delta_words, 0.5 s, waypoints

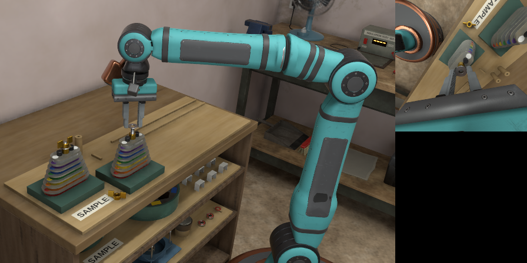R -115 590 1135, 0 100 0, -96 0 -30, 27. Camera 772, 5 47 88, 99 -10 0

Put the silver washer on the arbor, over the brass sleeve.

R down 9 close 8
